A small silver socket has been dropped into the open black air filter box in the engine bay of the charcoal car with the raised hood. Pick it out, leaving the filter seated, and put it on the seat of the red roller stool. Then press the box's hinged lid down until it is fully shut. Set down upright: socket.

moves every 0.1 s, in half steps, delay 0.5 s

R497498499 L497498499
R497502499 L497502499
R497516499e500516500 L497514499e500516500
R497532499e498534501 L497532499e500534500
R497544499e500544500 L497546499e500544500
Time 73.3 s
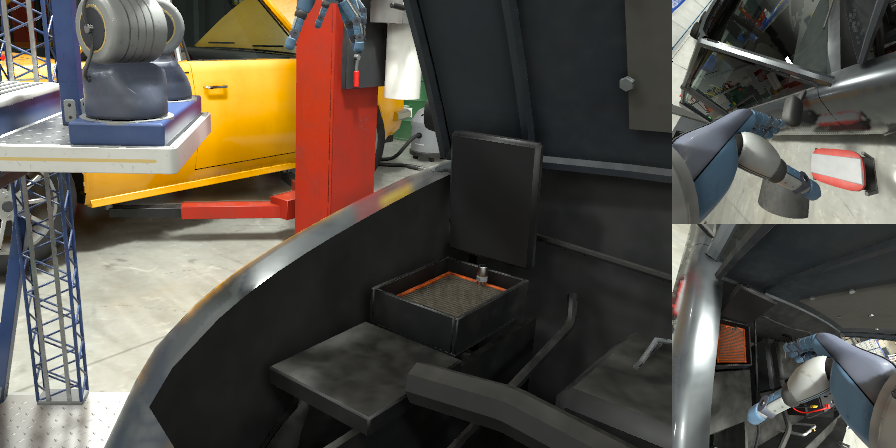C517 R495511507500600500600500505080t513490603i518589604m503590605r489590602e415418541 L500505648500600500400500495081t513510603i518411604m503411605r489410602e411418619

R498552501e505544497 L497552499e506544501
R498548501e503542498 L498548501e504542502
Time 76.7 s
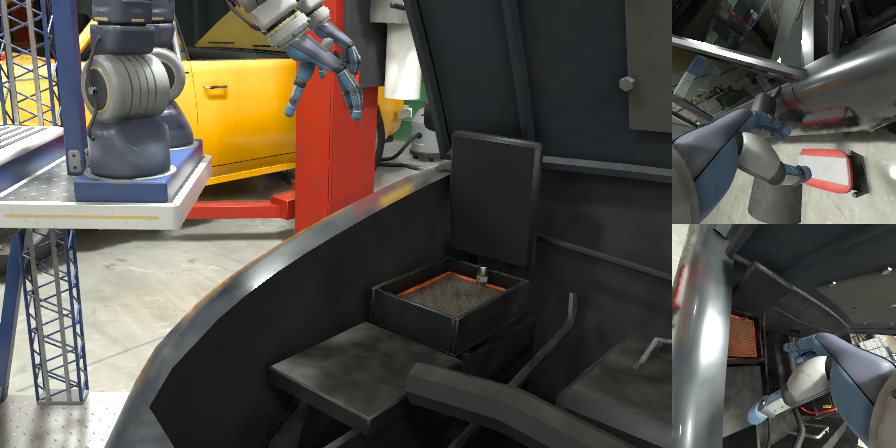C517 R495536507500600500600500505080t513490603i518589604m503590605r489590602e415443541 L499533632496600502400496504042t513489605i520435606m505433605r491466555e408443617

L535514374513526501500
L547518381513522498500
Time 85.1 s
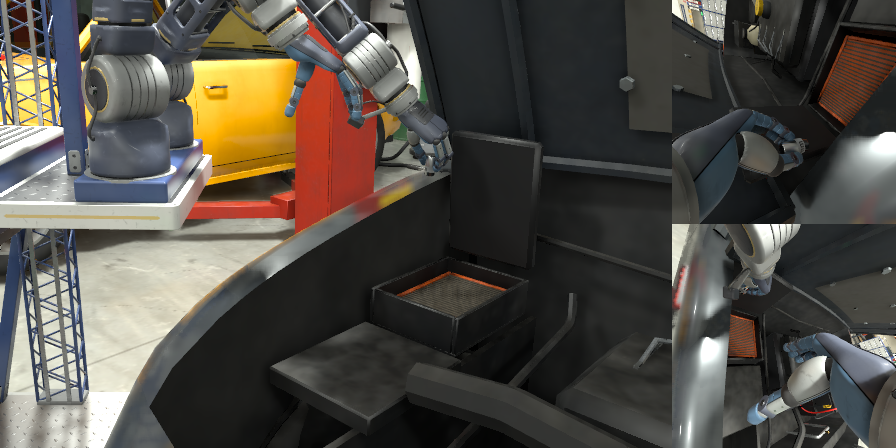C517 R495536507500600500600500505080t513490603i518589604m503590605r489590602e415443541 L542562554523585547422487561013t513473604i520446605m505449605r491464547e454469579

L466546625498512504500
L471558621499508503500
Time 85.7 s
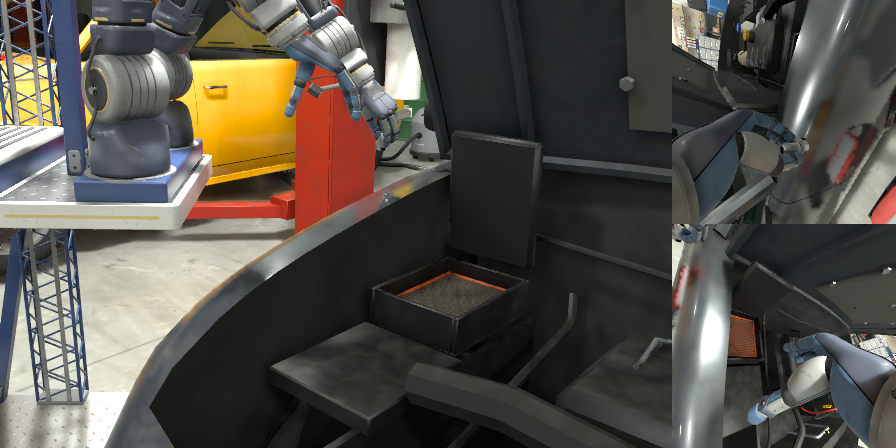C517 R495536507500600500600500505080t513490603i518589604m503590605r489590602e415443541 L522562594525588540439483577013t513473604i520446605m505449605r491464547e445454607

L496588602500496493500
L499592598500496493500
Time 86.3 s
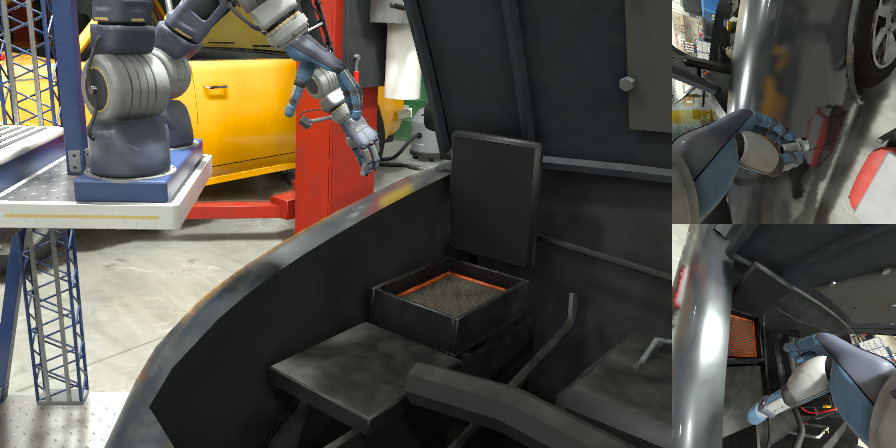C517 R495536507500600500600500505080t513490603i518589604m503590605r489590602e415443541 L518584627527588539440484578013t513473604i520446605m505449605r491464547e462465611

L510608578500496490500e542622558
L511612573500496490500e530628559
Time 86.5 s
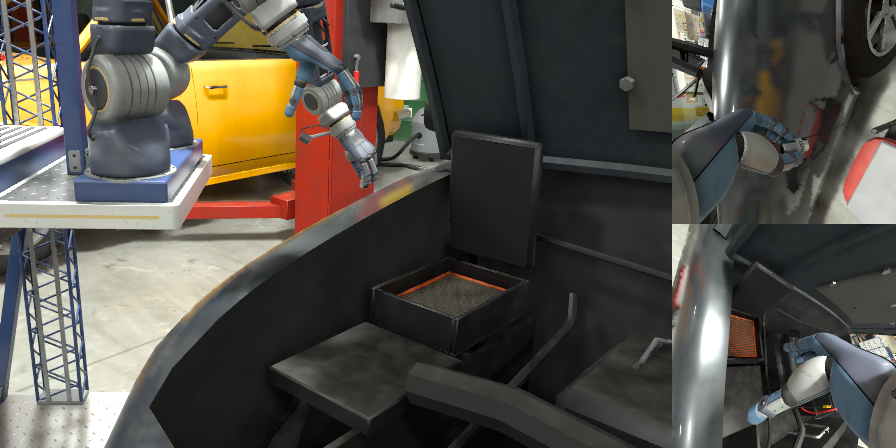C517 R495536507500600500600500505080t513490603i518589604m503590605r489590602e415443541 L518597640529587539438486577013t513473604i520446605m505449605r491464547e475479618

L510614568500496493500
L511614563500496493500
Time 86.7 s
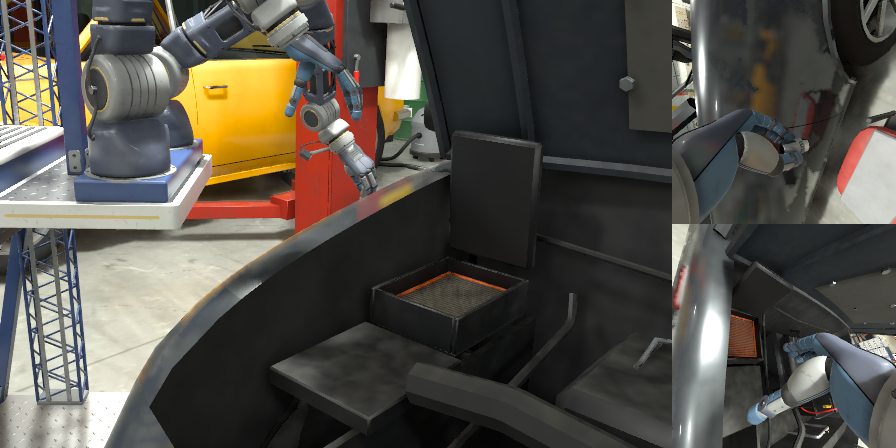C517 R495536507500600500600500505080t513490603i518589604m503590605r489590602e415443541 L518605648530587540437487577013t513473604i520446605m505449605r491464547e479485621

L511612555500496493500
L510606547501498494500
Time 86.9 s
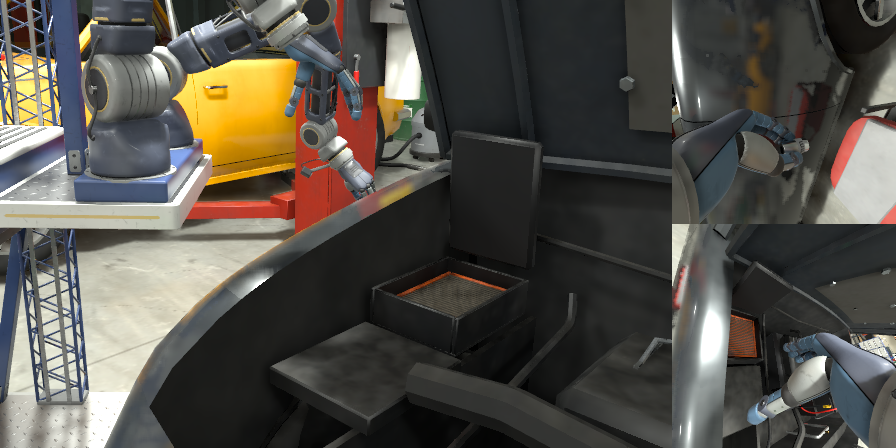C517 R495536507500600500600500505080t513490603i518589604m503590605r489590602e415443541 L519616657533585540436489576013t513473604i520446605m505449605r491464547e485497628

L510598537
L508588526501498497500
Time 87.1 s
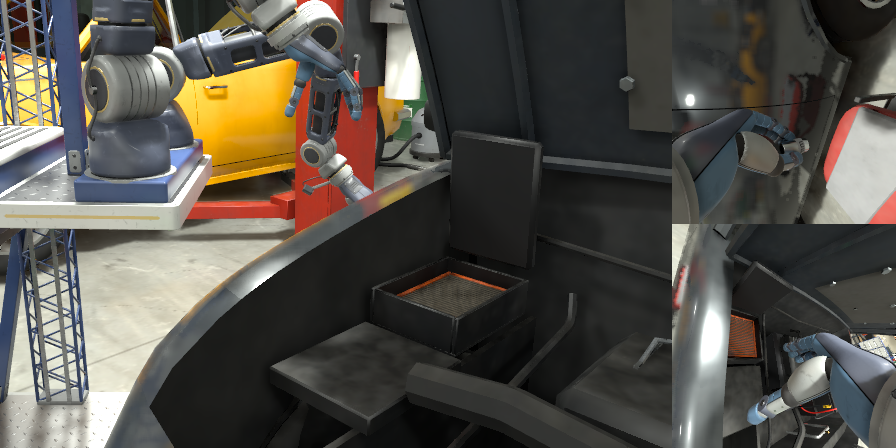C517 R495536507500600500600500505080t513490603i518589604m503590605r489590602e415443541 L521631667536584541434492575013t513473604i520446605m505449605r491464547e489518638

L504578517
L501568509
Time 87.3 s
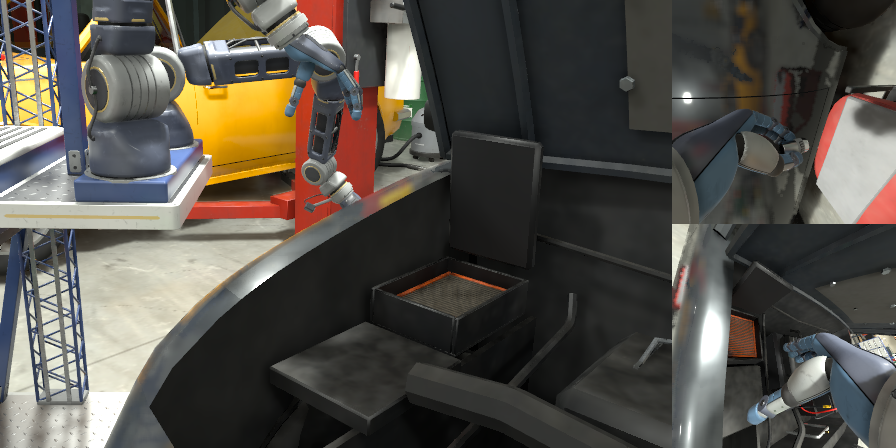C517 R495536507500600500600500505080t513490603i518589604m503590605r489590602e415443541 L522644673537583541433494574013t513473604i520446605m505449605r491464547e489531644

L499556506
L499542503
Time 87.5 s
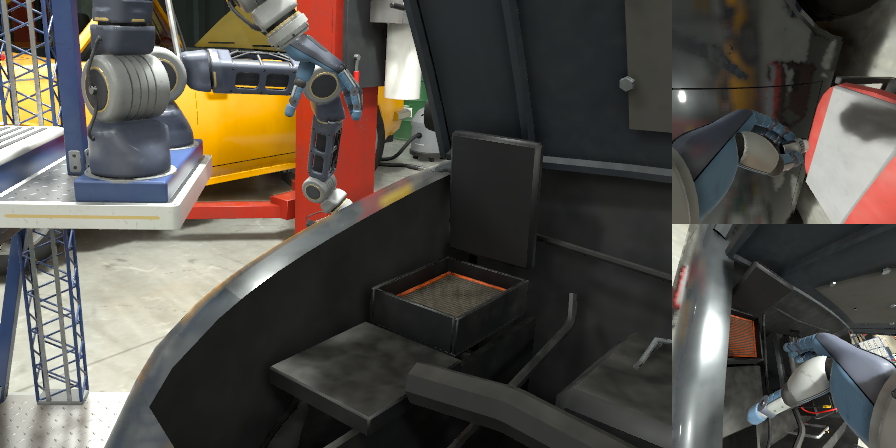C517 R495536507500600500600500505080t513490603i518589604m503590605r489590602e415443541 L524655678538583542432495573013t513473604i520446605m505449605r491464547e487542648

L500532500
L499520498
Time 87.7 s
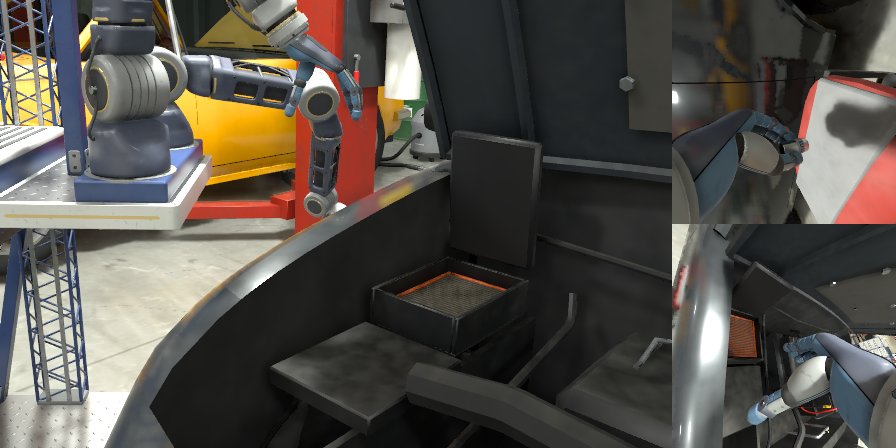C517 R495536507500600500600500505080t513490603i518589604m503590605r489590602e415443541 L525663680538582542432495573013t513473604i520446605m505449605r491464547e486547649

L497508499
L498502501
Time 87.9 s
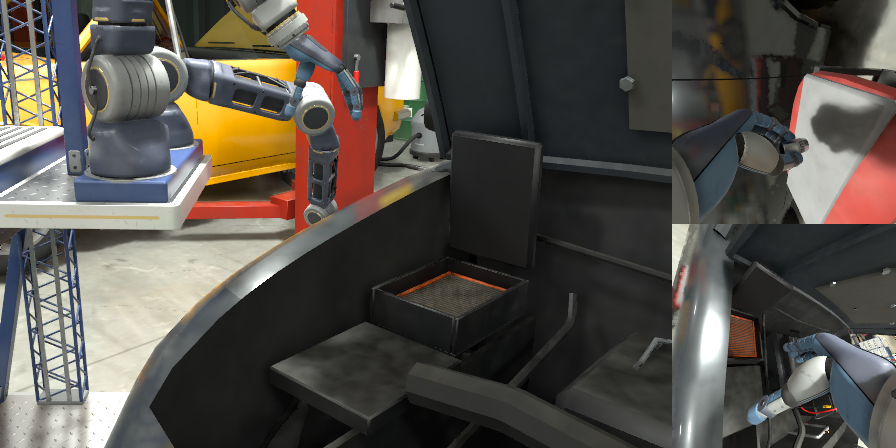C517 R495536507500600500600500505080t513490603i518589604m503590605r489590602e415443541 L525672681539582542431495573013t513473604i520446605m505449605r491464547e482558651

L500502500
L499502498
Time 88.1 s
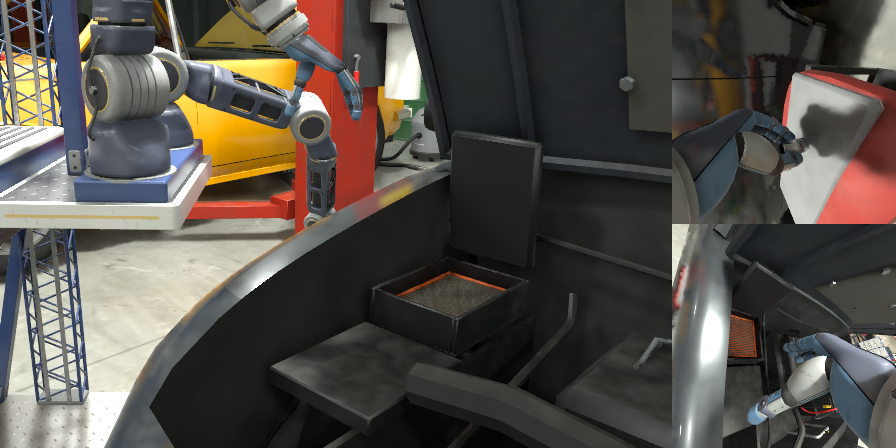C517 R495536507500600500600500505080t513490603i518589604m503590605r489590602e415443541 L525676682539582542431495573013t513473604i520446605m505449605r491464547e481562651

hold
hold
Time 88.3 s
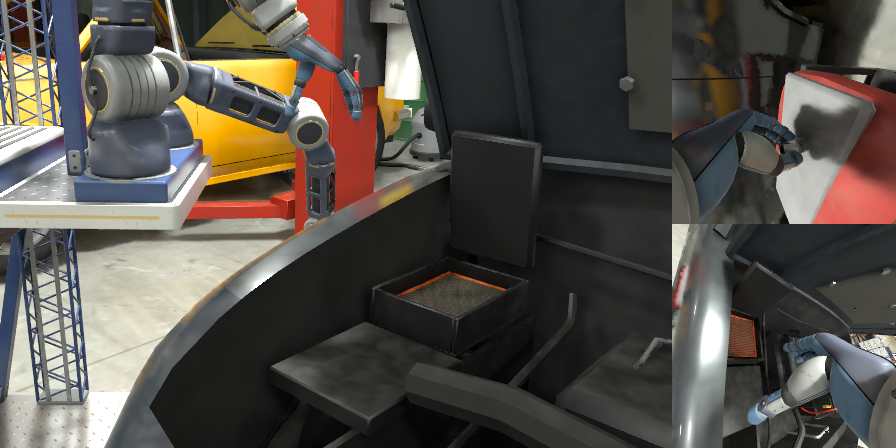C517 R495536507500600500600500505080t513490603i518589604m503590605r489590602e415443541 L525678682539582542431495573013t513473604i520446605m505449605r491464547e480563651

L500498500
hold
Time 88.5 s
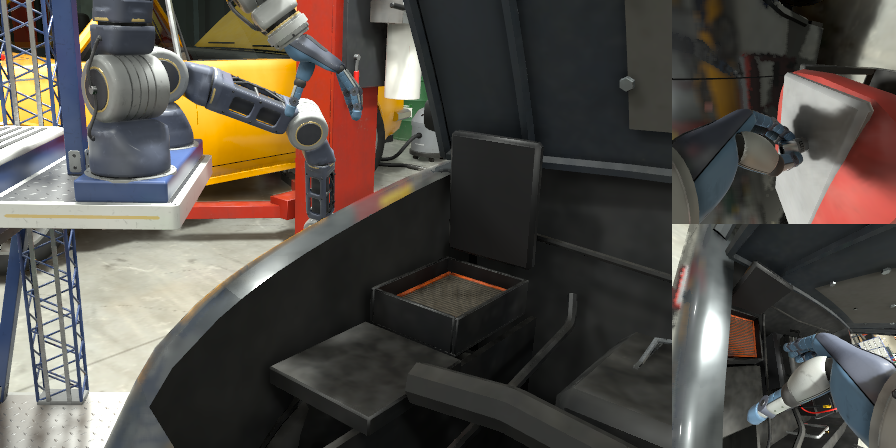C517 R495536507500600500600500505080t513490603i518589604m503590605r489590602e415443541 L525679682539582542431495573013t513473604i520446605m505449605r491464547e480564651

hold
hold
